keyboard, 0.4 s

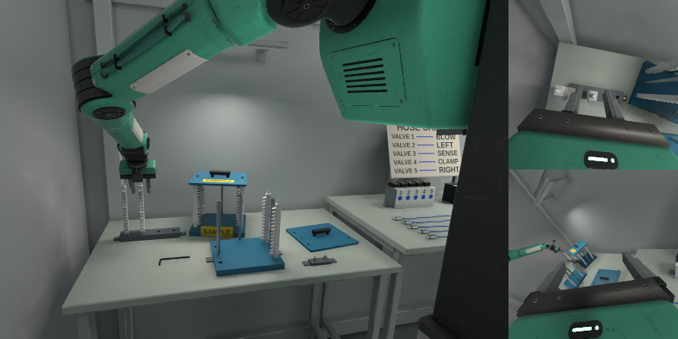R 605 58 975, -83 16 54, 56 32 76, 110. L -392 315 1018, -12 87 47, 97 0 25, 40. Base. Camera 499, 1 22 98, 100 -3 0

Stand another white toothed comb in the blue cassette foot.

L> f2 w1
